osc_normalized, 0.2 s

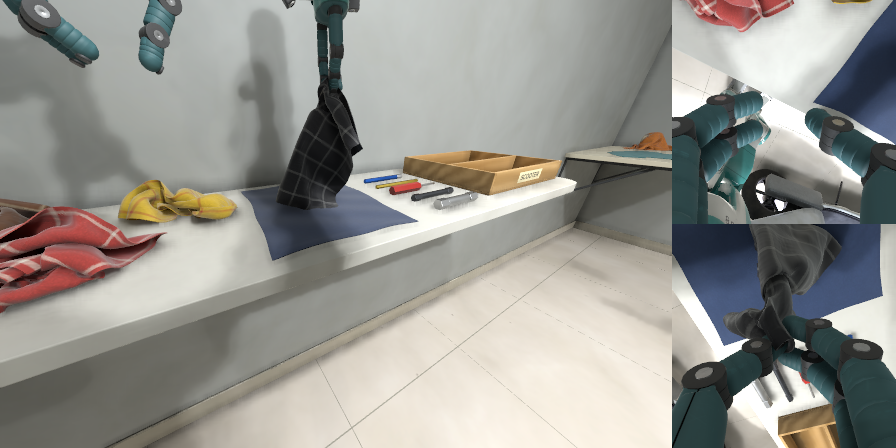R 656 -142 229, 0 -2 -100, 100 -6 1, 0, tips 0 -6 146, 12 6 149, -12 2 146. L 468 97 225, 0 -1 -100, 64 -77 1, 30, tips 0 24 146, 12 -23 146, -12 -23 146. Base. Head -15 25. Camera 191 -24 168, 87 -23 -42, -26 -97 0

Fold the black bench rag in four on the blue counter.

[-0.012, 0.003, 0.046, -0.004, -0.013, 0.007, 1.00, 0.000, 0.000, 0.000, 0.000, 0.000, 0.000, 0.000, 0.000, 0.000, 0.000, 0.000, 0.000, 0.000, 0.000, 0.000, 0.52, 0.000, 0.000, 0.000, 0.000, 0.000, 0.000, 0.000, 0.000, 0.000, 0.000, 0.000, 0.000, 0.000, 0.000]
